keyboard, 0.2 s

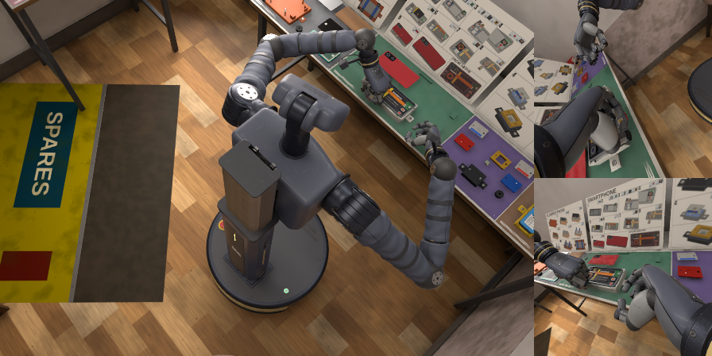R 515 1281 734, -55 62 56, 71 -1 71, 4, tips 18 33 107, 18 61 108, 6 44 74, -10 40 66, -21 39 60. L 413 1339 894, 3 100 -2, -61 3 79, 3, tips 18 -33 106, 18 -59 108, 6 -44 69, -10 -41 61, -21 -40 55. Base. Camera 2164, 3 92 40, 100 -4 0

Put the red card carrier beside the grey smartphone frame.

R> x1 L> d1 r1 w1 x2
